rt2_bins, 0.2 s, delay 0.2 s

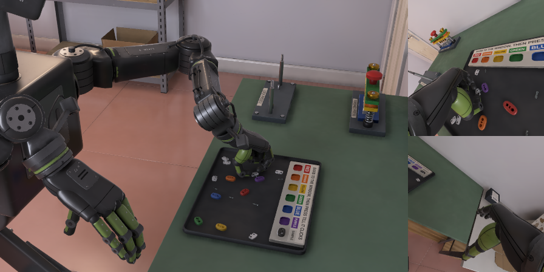R 384 -274 211, 0 0 -100, 100 0 0, 96, tips 15 -12 123, 21 106 124, 4 106 125, -13 107 122, -28 104 102. L 489 256 2, 2 2 -100, -68 -73 -3, 5, tips 18 -32 106, 18 -60 108, 7 -45 63, -10 -43 56, -22 -42 51. Base. Camera 745 -843 789, -28 81 -52, 94 33 0

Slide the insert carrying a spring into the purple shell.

0 128 128 128 128 128 128 0 128 128 128 128 128 128 128 128 128 128 128 128 128 128 128 129 127 128 128 128 128 255 128 128 128 128 128 128 128 128 128 128 128 128 128 128 128 128 128 128
